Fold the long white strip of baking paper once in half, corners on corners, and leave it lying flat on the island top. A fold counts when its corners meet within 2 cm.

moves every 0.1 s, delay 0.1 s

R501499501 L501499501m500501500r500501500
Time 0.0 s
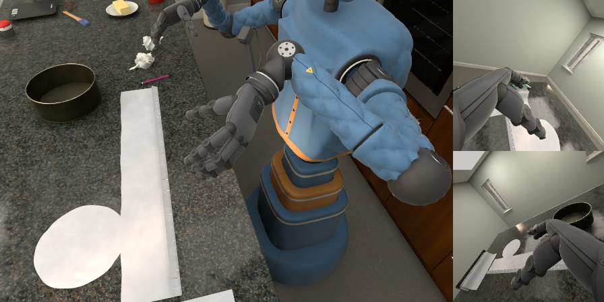C548 R461632481512535407401504489096t517487622i529606624m506607625r482607621e503674575 L485609351411546492489496599096t517513622i529394623m506393625r482393621e578612331

R499498504501500502500 L501499498498502499500t500497501i500502501
R494496509504500505500 L501499494494504498500t500492502i500504501m500502500r500503500
R490495514507500509500 L500500489490506497500t500498500i500501500m500501500
R487495518508500512500 L499502486487508495500t500487503i499508502m500507500r500504500
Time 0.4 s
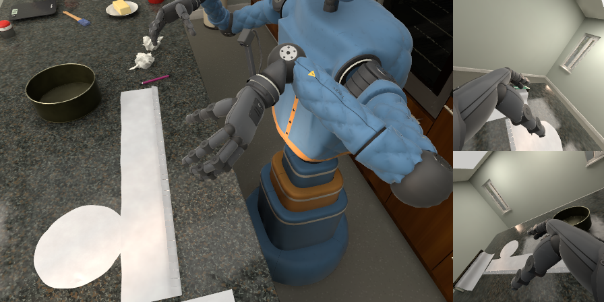C548 R459631484510540409401499489096t517487622i529606624m506607625r482607621e503672576 L485609349412547493493503600096t517508623i529397624m506394625r482395621e580614331

R485497519509500513500 L498505486486510494500t500501500i500501500m500504500
R485499518510501513500 L496507487486510495500t500501500i500502500m500501500r500501500
R485501517510501514500 L495510487485510495500t500503499m500500501r500503500
R485503515509500514500 L494513488485510495500t500495501i500502501m500502500r500505500
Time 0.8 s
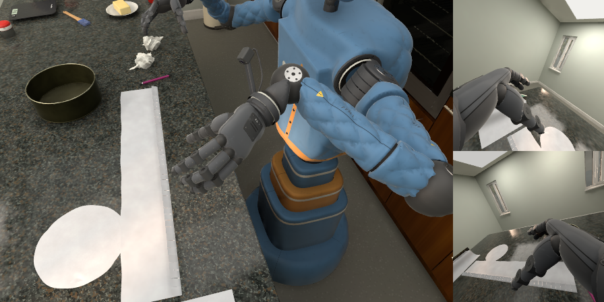C548 R452631492500553415402482488096t517487622i529606624m506607625r482607621e504668581 L483612343415553495509524597091t517507624i528400625m506398625r482398621e587619330

R485505513509500513500 L494515490486510495500t500498500i500503500r500502500
R486507512509501513500 L493517491486510495500t500498500i500504500m500504500r500503500
R486508511510501513500 L491519492485510495500t500498499m500505500r500503500
R486510509510500513500 L490521493485509495500t500496500i500501500m500502500r500505500
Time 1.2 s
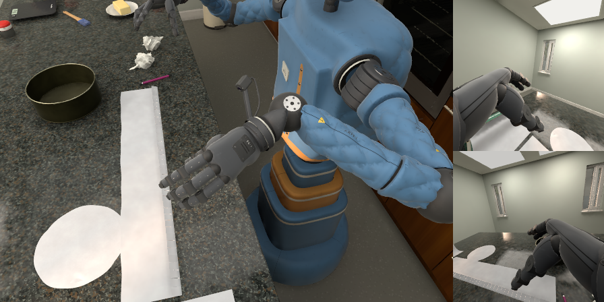C548 R444634498488564424408464485096t517487622i529606623m506607625r482607621e507666584 L479620338419559495526543587085t517503624i528404625m506401625r483402621e593624330

R486512507509500513500 L490523493486509495500t500485501i500507501m500505500r500504500
R487514506509501513500 L490524494486510495500t500497500i500504500r500503500
R488515505510501514500 L489526496486510494500t500499500i500503500m500505500r500503500
R488517503510500514500 L488528497486510494500t500500499m500501500r500505500
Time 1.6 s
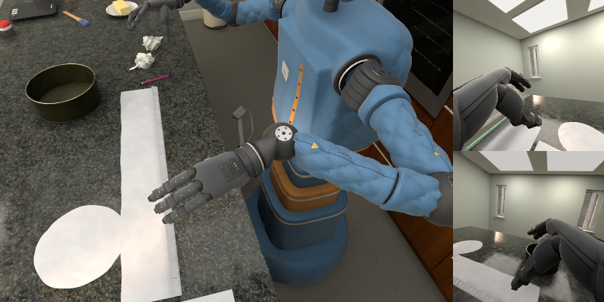C548 R437641501474571434416450479096t517487622i529606623m506607625r482607621e509667586 L474631335423564493541558570071t517495624i528409625m506407625r483407621e595627330

R487518501509500513500 L487530498486510495500t500487500i500506501m500504500
R487519500509500513500 L487531498486510495500t500501500i500501500m500503500r500502500
R488520499509501513500 L487532499485510495500t500500499i500502500m500505500r500503500
R489521497509501513500 L487533500485510495500t500503499i500500499m500504500
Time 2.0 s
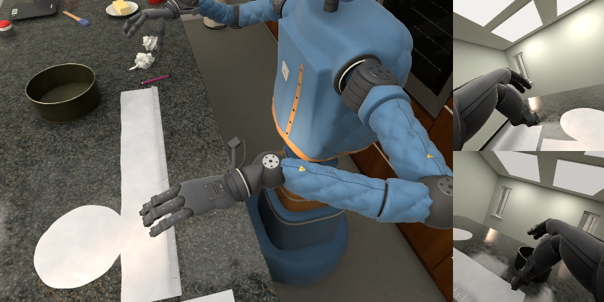C548 R431649502459573445428437470096t517487622i529606623m506607625r482607621e511670586 L468645334428568490556567549064t517491624i527411626m506410625r484411621e593628330

R489523496509500513500 L487535501486509495500t500498500i500502500m500505500r500504500e484500498
R489524495510500513500 L486535501486509495500i500503500r500503500
R487527494508501511500 L484536500488508495500t500498500i500504500r500503500
R484532493504500507500 L483541499492506496500
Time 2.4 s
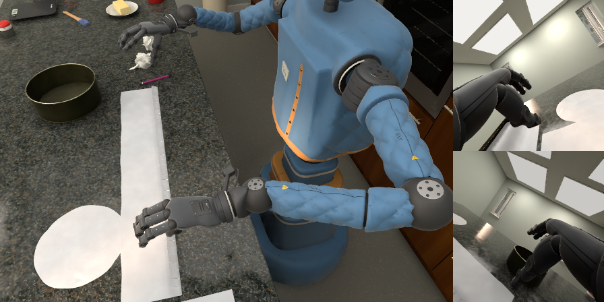C548 R425660500445571456441430461096t517487622i529606623m506607625r482607621e513675584 L462661334431571485567570525061t517491624i527413625m506415625r484415621e587629329

R484533495502500503500 L483538499495503498500t500498500i500501500m500502500
R487529497 L486531498498501500500t500490499i500505499m500504499
R493518498 L491519498t499500500i500501500m500500499
R499506500 L497507499t500502500m500499500
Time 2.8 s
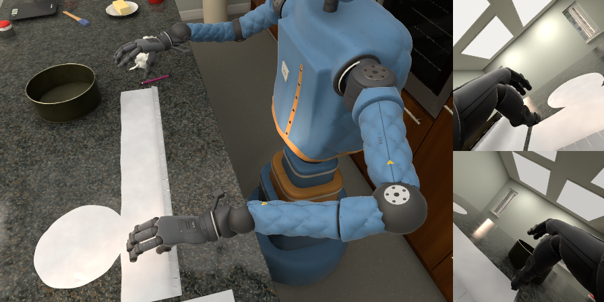C548 R418672498442570458444428459096t517487622i529606623m506607625r482607621e514680579 L455676333432572483570570517055t517488624i527416625m506417625r484416621e577633330

Lt500505500
R501498501
hold
hold
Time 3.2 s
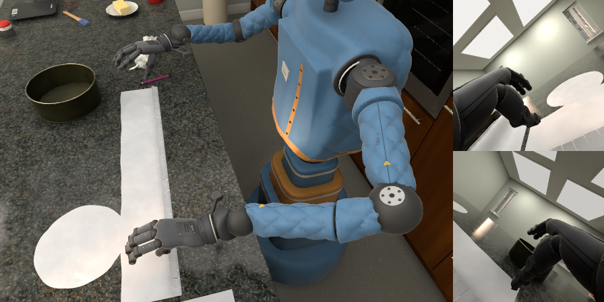C548 R418674498442570458443428459096t517487622i529606623m506607625r482607621e514681578 L454678333432571483569570517057t517490623i527416625m506416625r484416621e575634330

hold
R502497501 L502497501
hold
hold
L501498500
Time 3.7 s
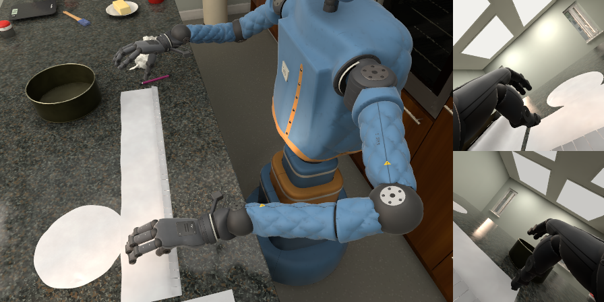C548 R418674498442570458444428459096t517487622i529606623m506607625r482607621e514681578 L454678333432571483569570517057t517490623i527416625m506416625r484416621e575634330

hold
R498501501 L498501500
R488511500 L488511498e481502503
R478521499 L479522497
R479526499 L480525497
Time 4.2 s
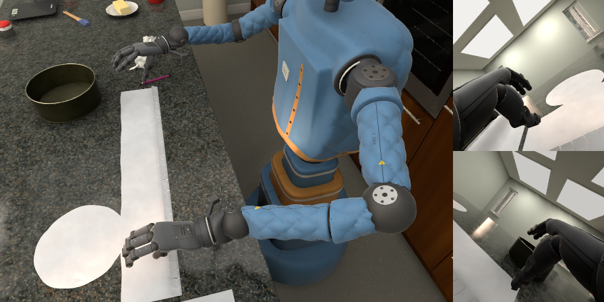C548 R414678497442570458444428459096t517487622i529606623m506607625r482607621e513680577 L451682332432571483569570517058t517490623i527416625m506416625r484416621e572634330

R487524500 L488524498
R496519500 L496518499
R500514501 L500514500
R502508501 L501507501
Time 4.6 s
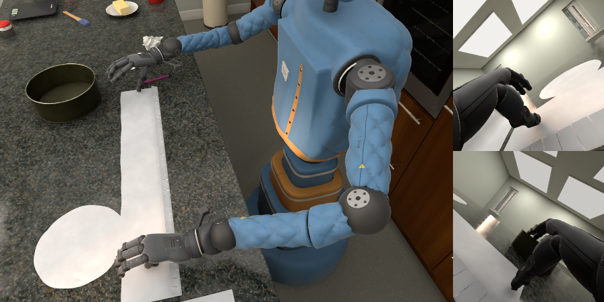C548 R409687497442570458443428459096t517487622i529606623m506607625r482607621e510681575 L446691331432572483569570518058t517490623i527416625m506416625r484416621e564639333

hold
Rt500497499 Lt500505501
Rt500496499 Lt500506501
Rt500495498 L501503501t500507501
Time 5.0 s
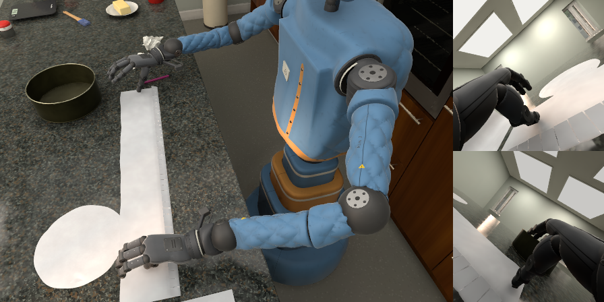C548 R409687497442570458443428459096t517490623i529606623m506607625r482607621e511681575 L446692331432571483569570518053t517485623i527416625m506416625r484416621e564640333

R501503500500499501500 L508502503t500508500
R503502500500497501500t500494498 L517500506499500501500t500509500
R507501501499494501500t500493498 L531499510499499502500t499511500e523496494
R510501503499492501500 L541500513499499503500t499512500e529496494
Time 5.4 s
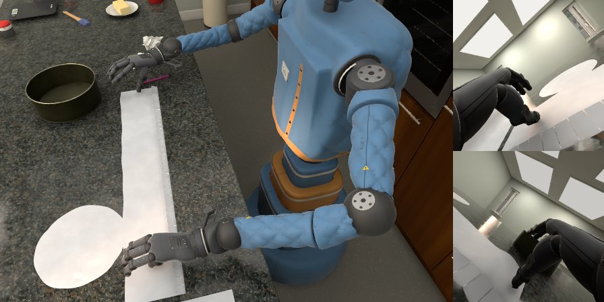C548 R410687497443570456445428457096t516490623i529606623m506607625r482607621e510679576 L450692332431570482568571517053t517486624i527416625m506416625r484416621e567640332

R512501503499492500500t501492497 L545500514499499503500e532497495
R512502503500492500500t501492497 L545501514499499503500t499511499
R512502500500492500500t501492497 L545502514499499503500t499511499
R511502502500493500500t502492497 L545503515500500502500
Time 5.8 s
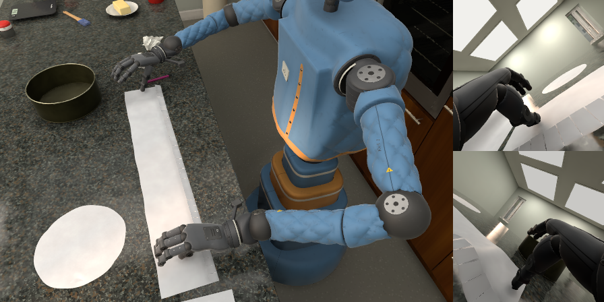C548 R414687497448569449452427451096t516489622i529606623m506607625r482607621e507666585 L468691338428566480564575518056t517489624i527416625m506416625r484416621e580638330

R512502502499493499500 L545502515500500502500t499511499
R513503502499492499500 L545502514499499503500
R513503500500492500500 L545502514499499503500
R513503499500492499500 L545503514499499502500
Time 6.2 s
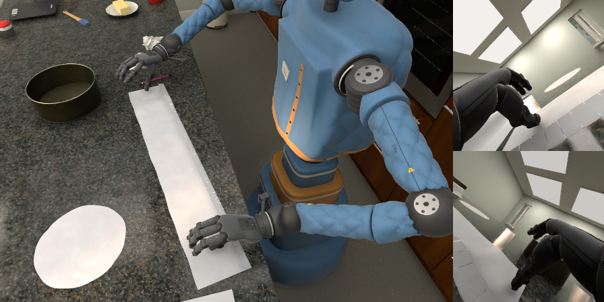C548 R418687497454568443458427447096t517487622i529606623m506607625r482607621e502651589 L487691343425562478560578517057t517490623i527416625m506416625r484416621e594637330

R514503497500492499500 L545502514499499502500t500511500
R513503497500492499500 L542502513500499502500
R511503498500494499500t502493497 L532502509500500502500
R508503499500497499500 L520503506500500501500
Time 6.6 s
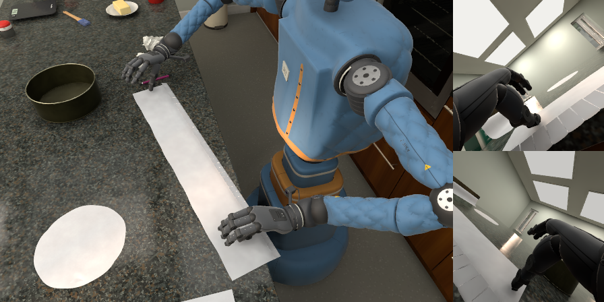C548 R423687496461568438464427442096t516487622i529606623m506607625r482607621e500644589 L505691349423559476556581517057t517490624i527416625m506416625r484416621e605633332

L510503503
Lt499511499
Rt503494498
Rt503494497
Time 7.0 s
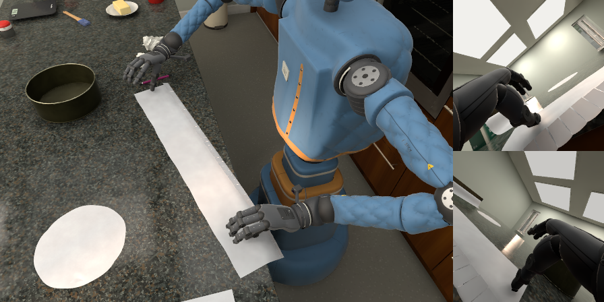C548 R424687496462568438465427441096t516486621i529606623m506607625r482607621e500643589 L508691350422558476555581517057t517489623i527416625m506416625r484416621e607632332

R502503500499500500500 Lt498512499
hold
hold
Lt499511500
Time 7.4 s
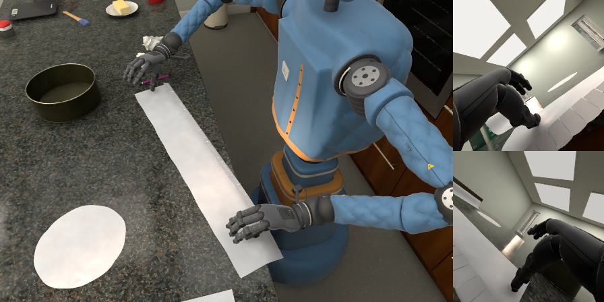C548 R424687496462568437465427442096t517486621i529606623m506607625r482607621e500643589 L508691350422558477556581517057t517490623i527416625m506416625r484416621e607632332

Rt502496498 Lt499510500
hold
Rt502497498 Lt499510499
Lt499510499
hold
R502502501t502495499 L502502500t499511499i500499500m500498500r500498500
Rt501495499 L502497500
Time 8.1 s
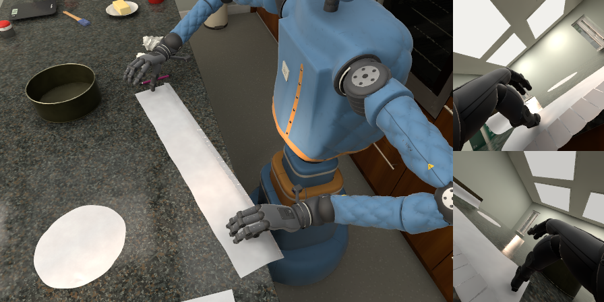C548 R424687496462568437465427442096t518486620i529606623m506607625r482607621e500644589 L508691350422558477556581517057t517489623i527416625m506416625r484416621e607632332

L502490500
Rt501496498 L508485506498497504500
Rt501497498 L518485515496494511500t500501500
R502503500500500500500 L529490522494491514500t500494501
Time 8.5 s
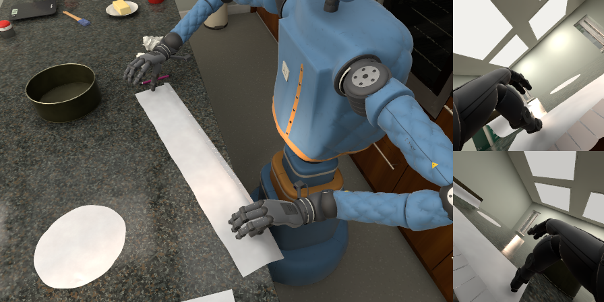C548 R424687496462568437465427442096t518486621i529606623m506607625r482607621e500643589 L510686351421555473552584518068t516499622i527415625m506415625r484414621e609631333

L536496525493491515500t501496501m500501500r500501500
Rt500496499 L538507524494491514500t501494501
Rt500497499 L538519521494492513500i500502500m500502500r500502500e468546502
L528528515495494511500t500492501i500504500m500503500e476548507
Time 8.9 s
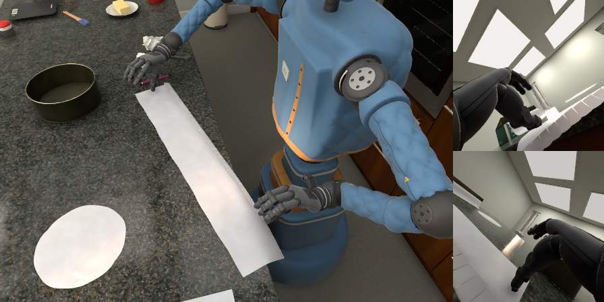C548 R425687496462568437465427441096t517486620i529606623m506607625r482607621e500643589 L525687361416534459531594515062t517494623i527415625m506415625r484415621e599640331

R501503501 L513534507496497508500t500499500i500499500m500501500e489544511
L502534502496499507500t500496500i500501500m500502500r500502500e500538513
L491526495t500499500e504525510
L480515489t500498500i500503500r500504500e503511505
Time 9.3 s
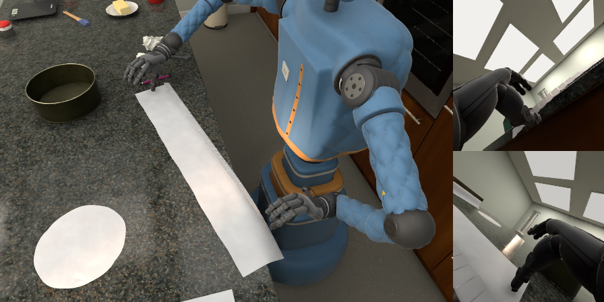C548 R425687496462568437465427441096t517486620i529606623m506607625r482607621e500643589 L530700363414521454518598510056t517490624i527417625m506417625r484417621e594659335

L478506488t499500500i500501500m500501500r500501500e502504502
L483500490500500500500r500503500e503501501
L491498494t500496500i500502500m500502500
Lt500497500i500503500m500503500
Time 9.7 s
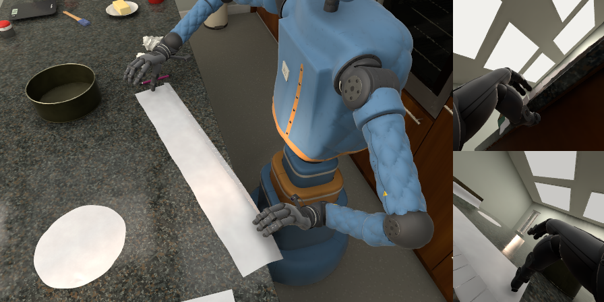C548 R425687496462568437465427441096t517486620i529606623m506607625r482607621e500643589 L521703358414520454518598510054t516489624i527419625m506419625r484420621e595663337

Li500502500m500501500
Li500501500m500501500r500501500
Rt500497499 Li500501500r500503500
Lt500496500i500503500m500502500
Rt499497498 Lm500504500
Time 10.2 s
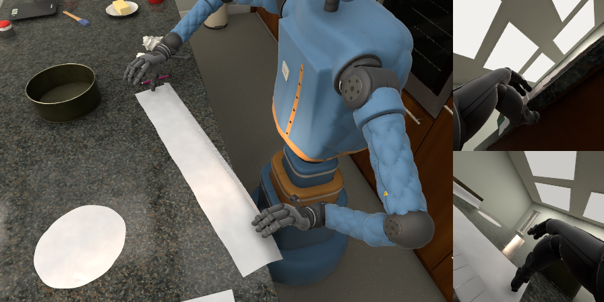C548 R425687496462568437465427441096t517486620i529606623m506607625r482607621e500643589 L521703358414520454518598510049t517486624i526421625m506420625r485422621e595662337

L500498501m500501500
Lt500499500m500501500
Lm500501500
Rt499496499 Lt500499500i500503500m500502500r500502500
Lt500498500i500502500m500501500r500503500
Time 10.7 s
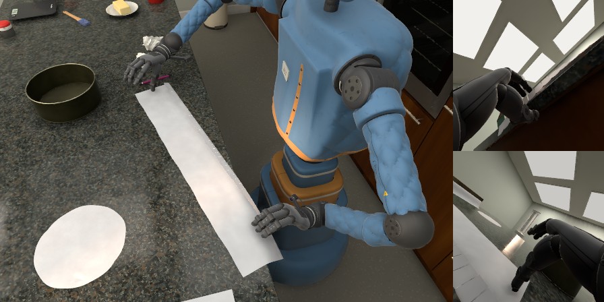C548 R425687495462568437465427441096t517486620i529606623m506607625r482607621e500643589 L521703358414521454518598510043t517482624i526424625m506423625r485424621e595662337

Lt500493499i500504499m500501499
Lt500499500i500501500m500501500
Rt500497498 Lt500496500i500503500m500502500r500504500
L501498501t500501500i500501500m500500501r500501500
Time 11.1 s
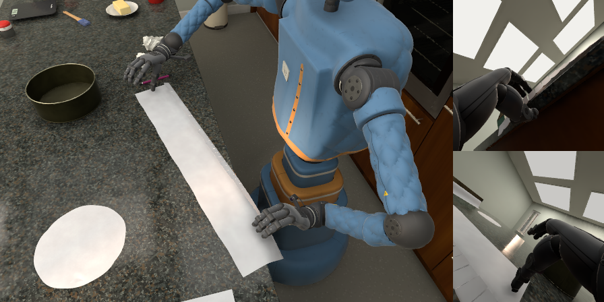C548 R425687496462568437465427441096t517486621i529606623m506607625r482607621e500643589 L521703358414520454518598510036t517479624i526427625m506425624r485427621e595662337

Lt500498500i500503500m500505500r500503500
Rt500496499 Lt500496500m500501500
Lt500499500i500501500m500501500r500501500
Lt500499500i500501500m500501500
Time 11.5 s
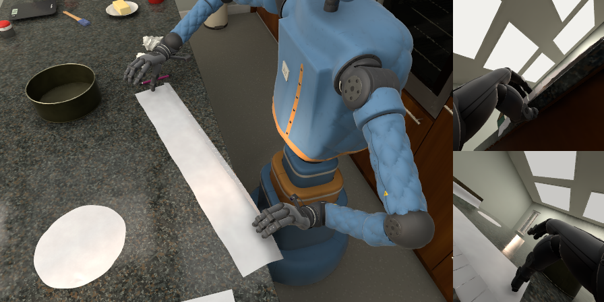C548 R425687495462568437465427442096t517486620i529606623m506607625r482607621e500643589 L521702358414520454518598510031t517476624i526430625m506428625r485430621e595662337

Rt500497498 Lt500499500i500502500m500502500r500502500
L501498501t500497500i500503500m500505500r500503500
Li500502500m500501500r500505500
Lt500499500m500501500r500501500
